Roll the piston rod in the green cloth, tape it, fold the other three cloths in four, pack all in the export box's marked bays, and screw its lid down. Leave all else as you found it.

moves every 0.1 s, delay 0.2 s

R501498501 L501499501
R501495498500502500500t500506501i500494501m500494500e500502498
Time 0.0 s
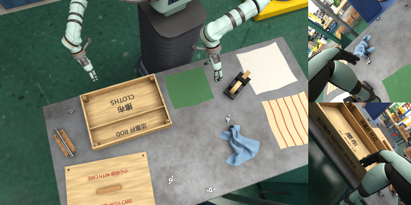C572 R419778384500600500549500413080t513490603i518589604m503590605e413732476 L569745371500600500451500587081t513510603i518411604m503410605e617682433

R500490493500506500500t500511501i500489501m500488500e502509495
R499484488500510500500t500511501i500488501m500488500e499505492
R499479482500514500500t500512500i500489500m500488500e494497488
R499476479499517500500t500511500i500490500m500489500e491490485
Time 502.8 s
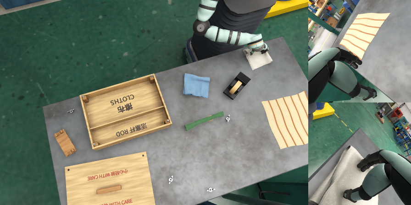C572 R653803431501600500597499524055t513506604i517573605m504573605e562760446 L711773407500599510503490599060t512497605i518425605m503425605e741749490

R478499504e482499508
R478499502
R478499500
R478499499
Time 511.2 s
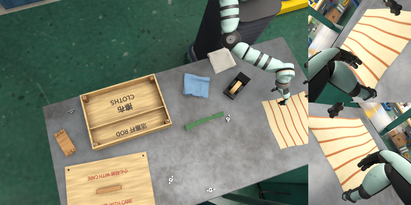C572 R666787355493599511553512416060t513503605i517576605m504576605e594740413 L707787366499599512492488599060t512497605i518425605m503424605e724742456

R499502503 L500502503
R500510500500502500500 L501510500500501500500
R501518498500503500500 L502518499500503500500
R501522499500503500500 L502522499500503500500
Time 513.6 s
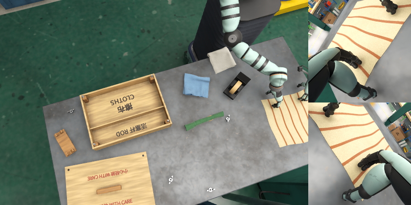C572 R663802365494599510547512413061t513503605i517576605m504577605e596744425 L705802376500599511499489599061t512497605i518424605m503424605e718744465

B446499501
B453500501
B465500500
L502502496501500501500 B480500500
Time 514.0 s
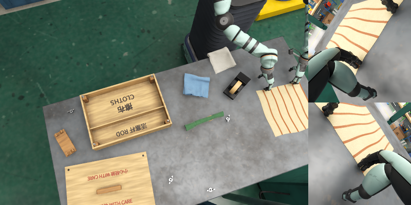C572 R655801387494599510547511413060t513503605i517576605m504576606e590744447 L698801397501599511499489599060t512497605i518424605m503424605e710744486

hold
hold
hold
hold
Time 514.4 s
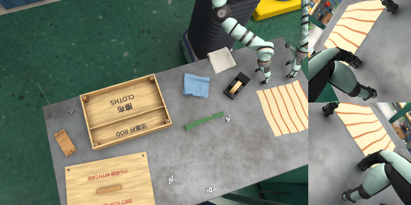C572 R654802390494599511547512413060t513503605i517576605m504576606e589744451 L697802401500599512499488599060t512497605i518424605m503424605e708743490

hold
Rm499502500
hold
R500499501
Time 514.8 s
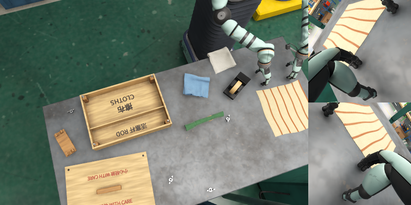C572 R654802390494599510547512413060t513503605i517576605m504575606e588744451 L697802401500599512499488599060t512497605i518425605m503425605e709743491

hold
hold
R499493502m501500500 L500493502
R499488502 L500488502
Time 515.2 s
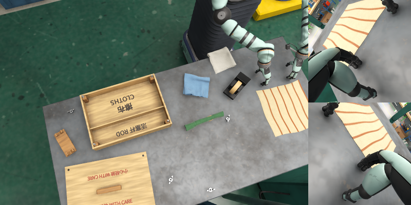C572 R655802390494599511547512413060t513503605i517576605m503576605e588744451 L697802400500599512499488599060t512497605i518425605m503425605e708743491

R499487501 L499486502
R499488501 L499488502
R500492501 L500492502
R500496501
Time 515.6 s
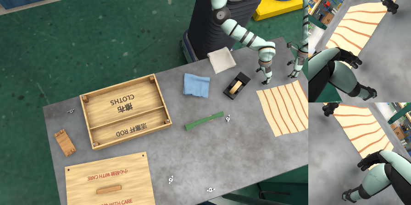C572 R654797390494599511547512413060t513503605i517576605m504576606e586744450 L697797401500599512499488599060t512497605i518425605m503425605e710743491

hold
hold
B501500500
B508500500
B522500499
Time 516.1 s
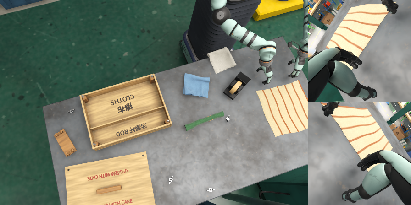C572 R654797390494599511547512413060t513503605i517576605m504576606e586743450 L697797401500599512499488599060t512497605i518425605m503425605e710743491

B535499498
B541499498
B540499499
B533499499
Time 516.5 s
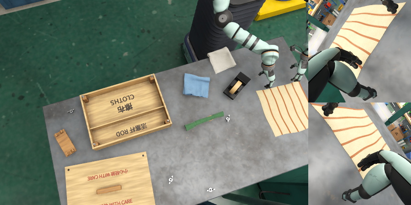C572 R658797378494599510547512412060t513503605i517576605m504576606e591743438 L700797388500599512500488599060t512497605i518425605m503425605e714743478

B519500499
hold
hold
hold
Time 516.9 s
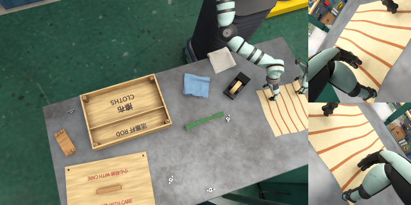C572 R660797368494599511547512412060t513503605i517576605m504576606e592744429 L703797378500599512500488599060t512497605i518425605m503425605e718744470

hold
hold
hold
hold
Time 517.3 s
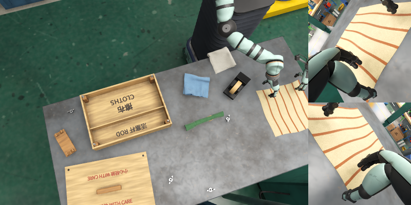C572 R660797369494599511547512412060t513503605i517576605m504576606e593743429 L703797379500599512500488599060t512497605i518425605m503425605e717743469

hold
hold
hold
R500502502 L500501502
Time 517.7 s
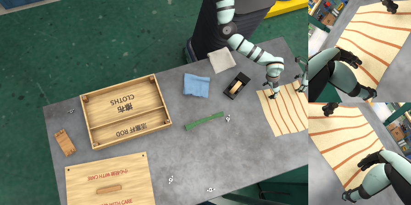C572 R660797369494599511547512412060t513503605i517576605m504576606e592743429 L703797379500599512500488599060t512497605i518425605m503425605e717743469

R501505502 L500505503
R502509503500499500500 L501509505500499500500
R502510504 L501510506
R501508505 L500507506
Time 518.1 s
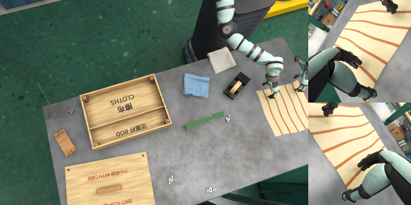C572 R661800369494599511547512413060t513503605i517576605m504576606e593744430 L703800380500599512499488599060t512497605i518425605m503425605e717744470

R501504504 L500504505
R501501503
hold
hold
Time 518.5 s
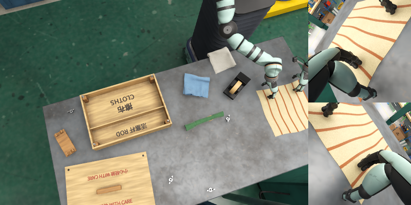C572 R661802370494599510547512413060t513503605i517576605m504576605e594745431 L703802381500599512499488599060t512497605i518425605m503424605e717746471

hold
R498500505 L499500505
R496500510m499500500 L497500511500499500500
R494500516500499500500 L495499517
R493500520 L493499521501499500500
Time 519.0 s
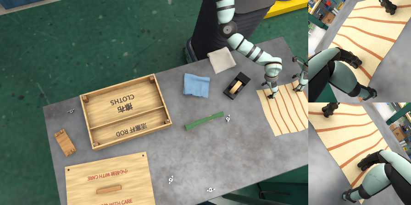C572 R661802371494599510547512413061t513503605i517576605m504576605e592746431 L703802382500599511499489599060t512497605i518424605m503424605e718748473

R492500521501499500500 L492499523
R492499521m500499501 L492500523
R492499521501499501500i501500500 L492500523501499500500
R493500521 L493499522
